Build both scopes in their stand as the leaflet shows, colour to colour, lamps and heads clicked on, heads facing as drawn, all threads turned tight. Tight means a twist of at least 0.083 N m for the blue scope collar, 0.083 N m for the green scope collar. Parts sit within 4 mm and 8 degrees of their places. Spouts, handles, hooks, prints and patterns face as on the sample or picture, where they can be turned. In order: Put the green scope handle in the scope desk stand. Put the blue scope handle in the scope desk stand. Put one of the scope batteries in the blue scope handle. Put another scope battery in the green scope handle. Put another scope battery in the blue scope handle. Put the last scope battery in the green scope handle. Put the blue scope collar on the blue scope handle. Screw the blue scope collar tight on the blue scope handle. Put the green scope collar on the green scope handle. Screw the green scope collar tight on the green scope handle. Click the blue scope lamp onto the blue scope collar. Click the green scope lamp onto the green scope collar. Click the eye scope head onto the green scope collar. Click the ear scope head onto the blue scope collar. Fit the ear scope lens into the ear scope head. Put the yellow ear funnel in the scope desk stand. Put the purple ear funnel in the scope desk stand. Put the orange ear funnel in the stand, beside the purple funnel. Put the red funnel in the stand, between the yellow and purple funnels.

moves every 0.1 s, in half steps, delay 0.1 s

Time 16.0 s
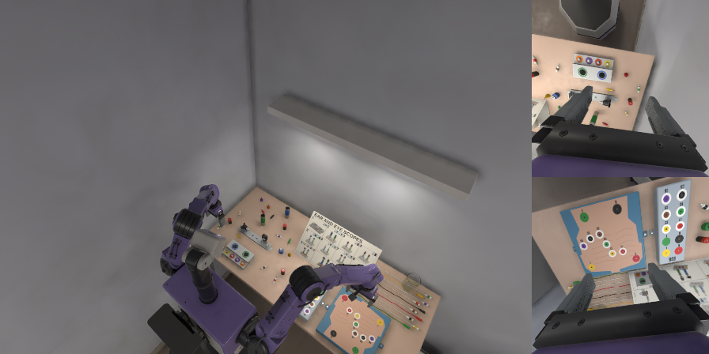C547 R602838379500600500422500563094e534742353 L433828475500600500422500563094e430730403

hold
L506498503502502499500
L533492516506506494500
L584482535514512488500
L651464554524522476500
L726440559532530463500
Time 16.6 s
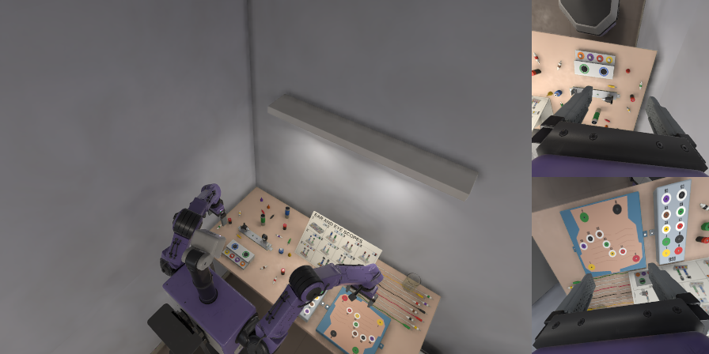C547 R602838379500600500422500563094e534742353 L438827477502600503424500565094e430730403

L795404545537536446500e491498518
L849362510538540430500e486496521
L877312460534542414500
L873264405527540402500
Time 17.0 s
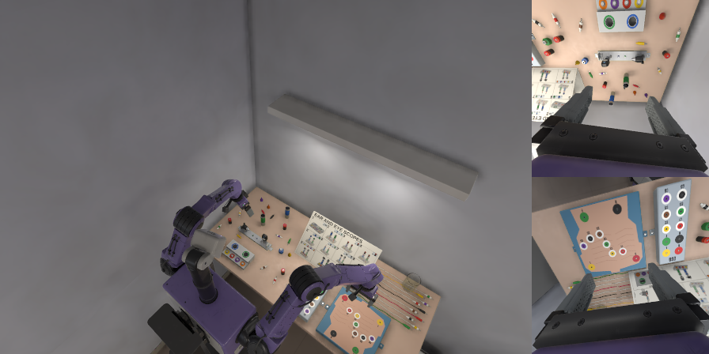C547 R602838379500600500422500563094e534742353 L480815485528594519438503578094e430731405

L836226361517538396500
L776208337505534398500
L705216335496528407500
L636250356492522421500
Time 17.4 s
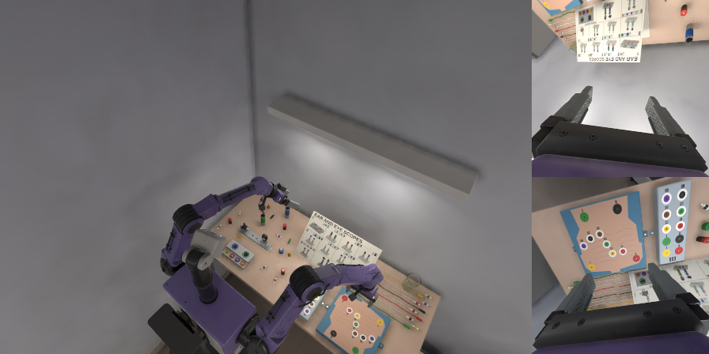C547 R602838379500600500422500563094e534742353 L536775468575564518462519591094e429730407

L579310393492516441500
L541380436494510463500
L517440468
hold
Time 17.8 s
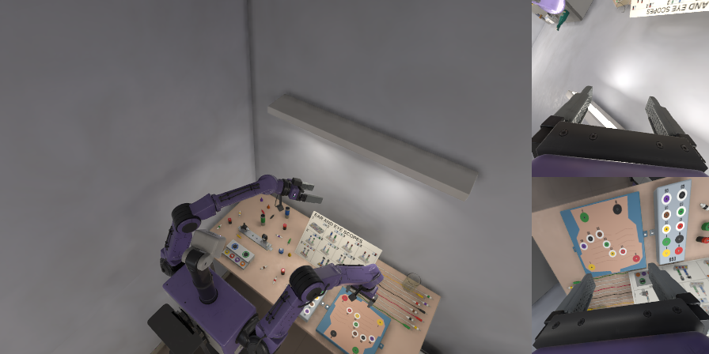C547 R602838379500600500422500563094e534742353 L554742448594534507481533592094e427730408

hold
hold
hold
L499498498
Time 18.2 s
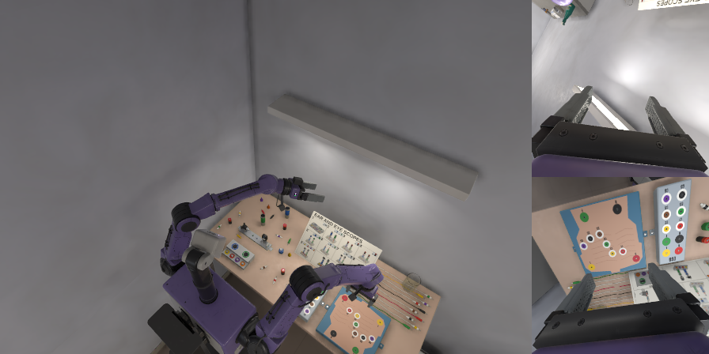C547 R602838379500600500422500563094e534742353 L555739447595530506483535592094e426730409

L504480491497502495500
L514434466495506482500
L520364431489510463500e491500514
L513280391481516442500e487498514
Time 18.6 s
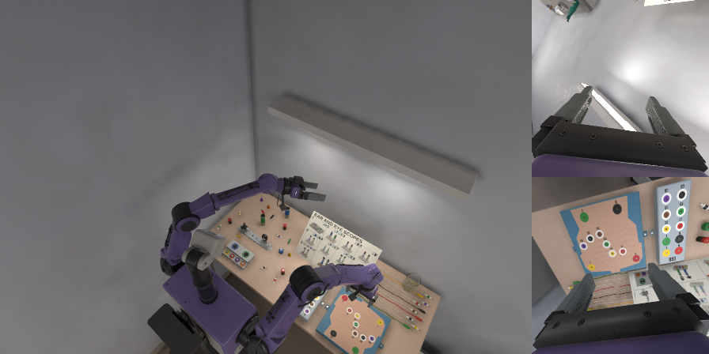C547 R602838379500600500422500563094e534742353 L556733444597525504487537592094e426730409

L484198362468520422500e483498516
L429130352455526406500
L359092366440532396500
L283084406430536392500
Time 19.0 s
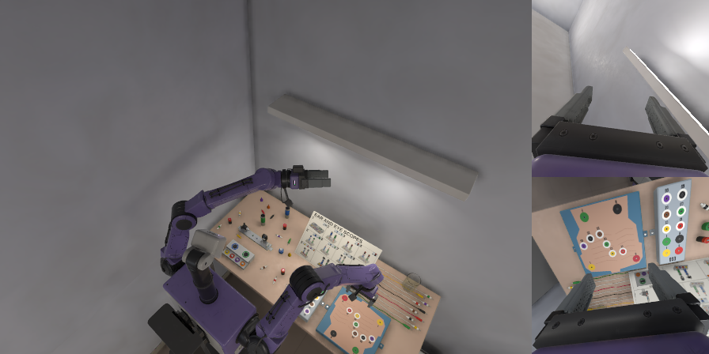C547 R602838379500600500422500563094e534742353 L553685422598483492516553584094e424730411

L224112460420540395500
L192166516417542403500
L195236561419542416500
L233310585430538431500
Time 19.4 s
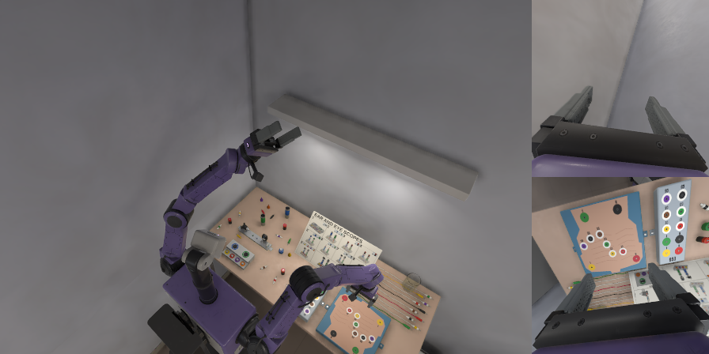C547 R602838379500600500422500563094e534742353 L511625414571430493563559550094e420729412

L293376584446530449500
L368428563464520467500
L435464535
L475484513
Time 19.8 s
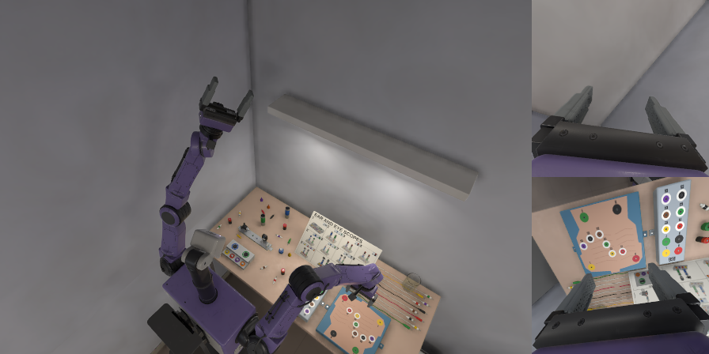C547 R602838379500600500422500563094e534742353 L479605427549413507584550521094e416728414

hold
hold
hold
L498500501
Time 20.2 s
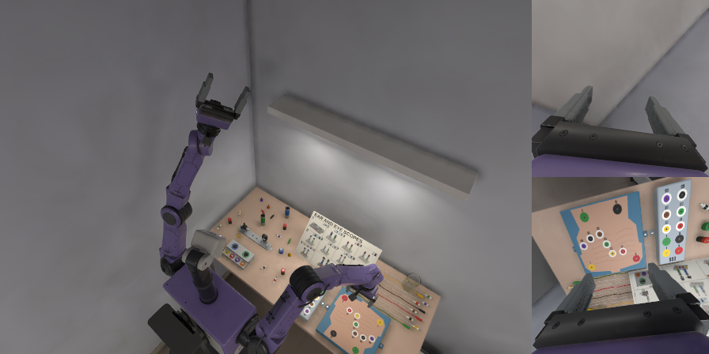C547 R602838379500600500422500563094e534742353 L477604427548412508585548520094e417728414

hold
hold
R494502506
R479508516498498505500e501500502
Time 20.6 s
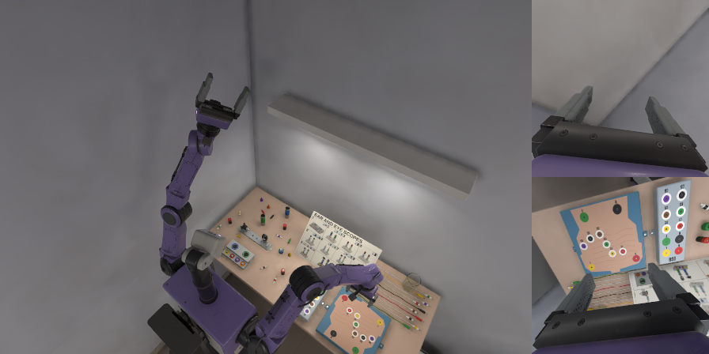C547 R602838379500600500422500563094e534742353 L477604427548412508585548520094e417728414

R457518534497496511500e503502501
R432526552494492514500e505504502
R408530569493490517500e504504503
R384530579492486520500e504504503
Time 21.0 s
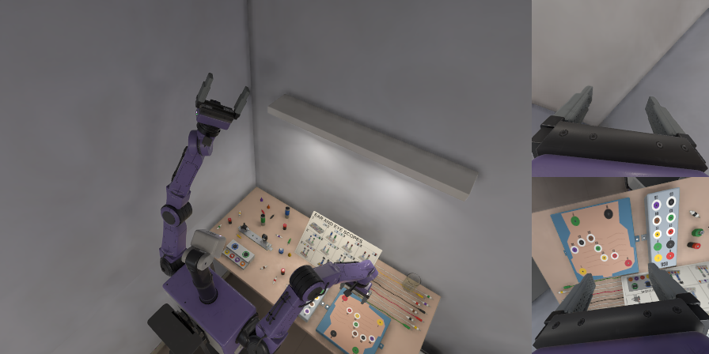C547 R595841385494600498421497561094e534742353 L477604427548412508585548520094e417728415

R363528588491484521500e505504504
R345520591489480522500e505506504
R329510592487478518500e505506504
R319496589487474514500e505504502
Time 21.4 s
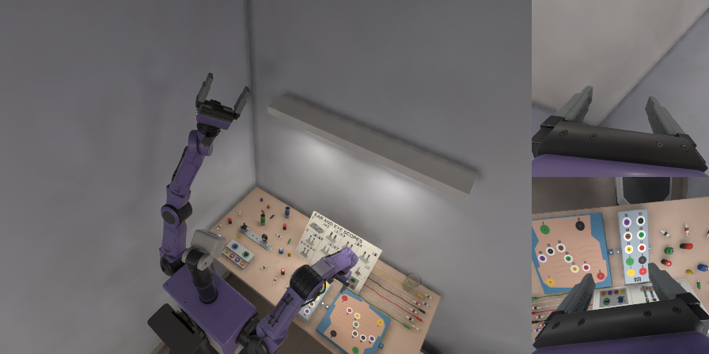C547 R573846399484598491416491553094e534743354 L477604427548412508585548520094e417728415

R315482582489472508500e504504500
R314466576493472504500e504502500
R319452568497472499500e504502498
R328440559503472494500e505500497
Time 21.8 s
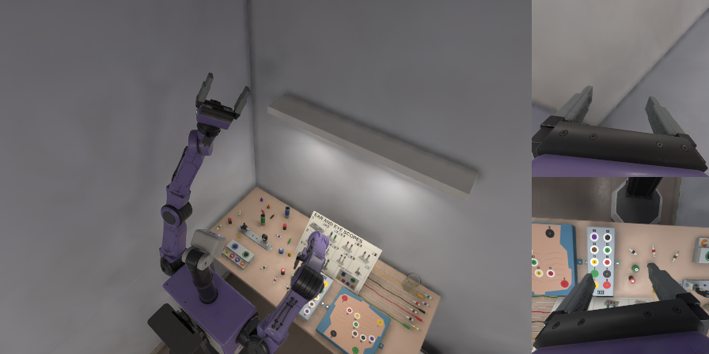C547 R543843412482597482409491540094e535744354 L477604427548412508585548520094e417728415

R339432551508474489500e504500495
R353424543513478486500e505500493
R369422535518480486500e505500493
R386422528520484487500e504498491
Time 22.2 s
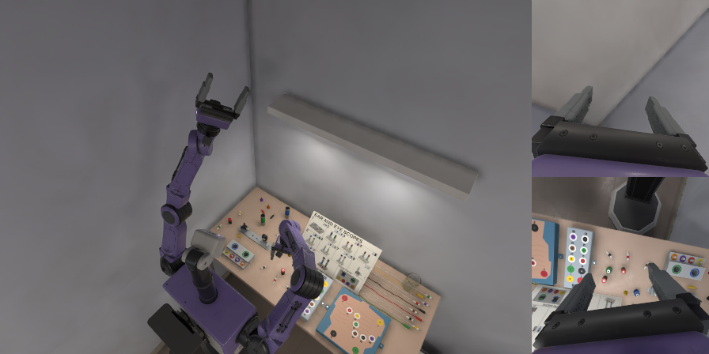C547 R517832420491598484404496527094e535743354 L477604428548412508585548520094e417728415

R403426522521488489500e504498491
R420434515520490492500e503498494
R438446510517494493500e503498494
R456460507513496495500e503500494
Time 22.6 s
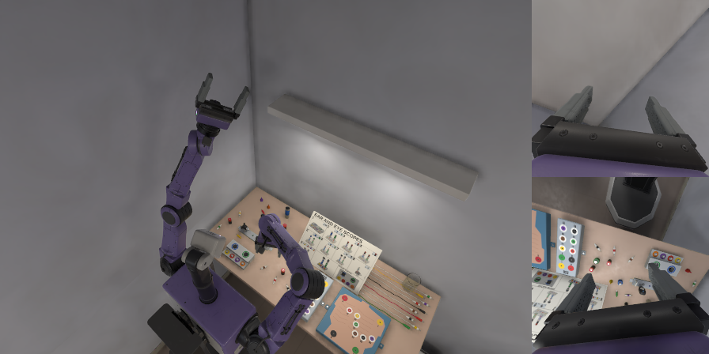C547 R500819424499600496402500519094e535743353 L477604427548412508585548520094e417728415

R475476504508498498500
R488488502
hold
hold
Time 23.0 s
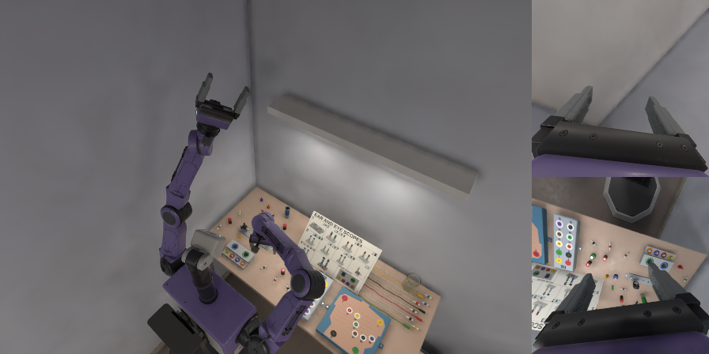C547 R497816425500600500402500518094e535743352 L477604427548412508585548520094e417728414

hold
hold
B502500506
B505500518
B508500533
